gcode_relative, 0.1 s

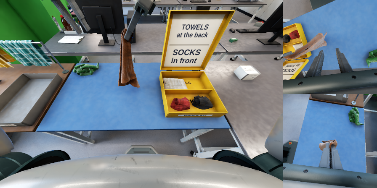R 608 67 448, 0 52 -85, 100 0 0, 3. L 619 269 473, -4 -28 -96, 10 95 -28, 40. Base. Head 0 54. Camera 129 2 651, 58 0 -82, 0 -100 0

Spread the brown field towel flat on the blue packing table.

T1 G91 G1 X1.3 Y-1.4 Z3.8 A-1.0 B-0.1 C0.0 S1.0
T2 G91 G1 X-0.5 Y2.8 Z0.3 A-1.8 B0.6 C3.1 S39.9
